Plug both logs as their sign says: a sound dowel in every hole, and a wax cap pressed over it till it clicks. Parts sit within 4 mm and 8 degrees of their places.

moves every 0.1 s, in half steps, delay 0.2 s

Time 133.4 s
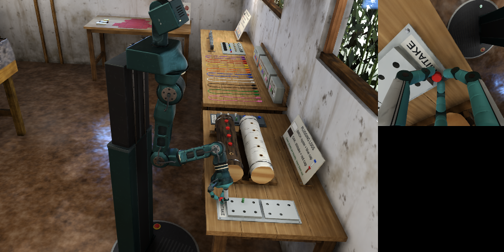C531 R543762527500600500462500592024t500477652i513507649m480511652e473721550

Rt500498500i507504502
R504500500
R510500498
R512500498
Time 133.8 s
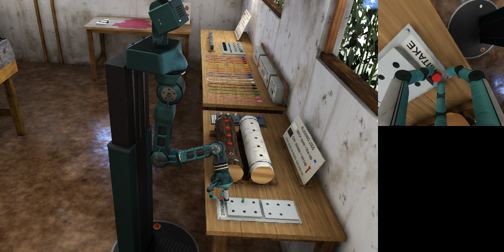C531 R543762527500600500462500592033t500474652i521512651m478513652e473721550

R510500498i501501501
R508498498
hold
hold
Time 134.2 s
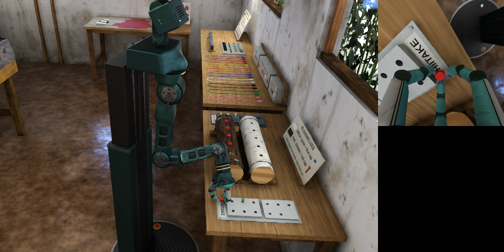C531 R546761526500600500462500592035t500474652i522513652m478513652e476721550

hold
Rt500504500i495497500m503498500
R502500500
Rt500504501m503498501
Rt500504501i495497500m504498501
Rt500505500i495497500m504498500
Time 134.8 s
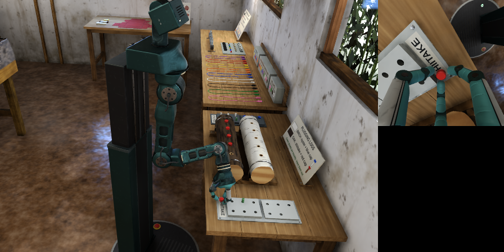C531 R546761526500600500462500592030t500477652i520511653m480512652e476722550

Rt500506500i495497500m505497500
Rt500506500i495497500m505497500
Rt500502498i497498498m503498498
Rt500507496i490495495m509495495
